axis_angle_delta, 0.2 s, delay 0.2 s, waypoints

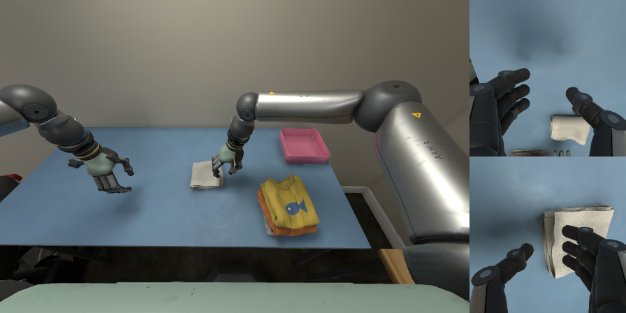R 515 44 74, -4 28 -96, -12 95 28, 38, tips 0 -28 145, 23 27 147, 0 27 146, -23 27 147. L 437 393 124, 1 -14 -99, 100 0 1, 48, tips 0 34 145, 23 -32 147, 0 -32 147, -23 -32 147. Base. Head 0 49. Camera 133 2 603, 66 0 -75, 0 -100 0

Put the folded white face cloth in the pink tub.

right position: 0.7 0.0 2.0; rotation: -0.99 -0.11 0.01 5.7; gripper: 3.9; thumb: 0.0 -0.1 0.0; index: 0.0 0.0 0.0; middle: 0.0 0.0 0.0; ring: 0.0 0.1 0.0
left position: 0.0 0.1 0.1; rotation: 0.79 -0.53 0.31 0.5; gripper: 4.8; thumb: 0.0 0.0 0.0; index: 0.0 0.0 0.0; middle: 0.0 0.0 0.0; ring: 0.0 0.0 0.0
base: 0.0 0.0 0.0
head: 0.2 0.1
